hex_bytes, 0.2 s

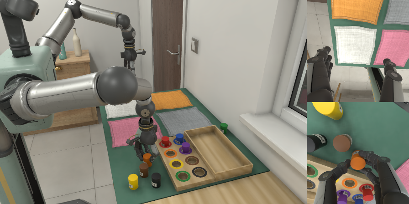R -41 669 788, 0 100 0, -71 0 70, 33, tips 0 -25 145, 23 11 147, 0 25 147, -23 8 147. L -143 494 1332, 0 100 0, 27 0 -96, 126, tips 0 76 145, 23 -74 147, 0 -74 147, -23 -74 147. Base. Camera 721, -1 46 89, 100 2 0

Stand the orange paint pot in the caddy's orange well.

7EA7F4728800800800DC0800800800800800800800800800800800800800800800800800800000800800800800800800800800800800800800800800800
